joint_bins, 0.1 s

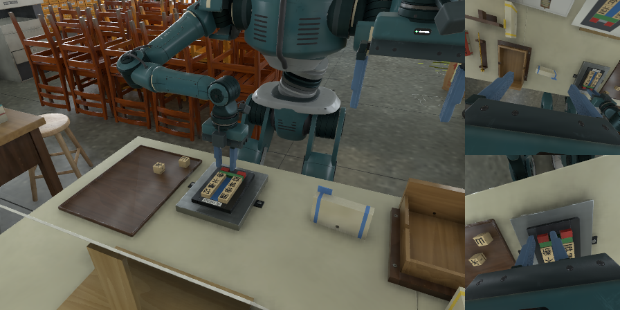R joints 61 31 -86 116 -117 92 84, 340 -77 56, 0 -1 -100, -1 100 -1, 31. L joints 121 49 -106 89 109 -98 39, 482 282 346, 0 0 -100, 0 -100 0, 110. Torso joints 384. Base. Camera 967 240 538, -76 -36 -54, -42 91 -2

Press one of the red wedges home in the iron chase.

127 128 128 127 127 127 128 72 128 128 128 128 128 128 128 255 128 128 128 128
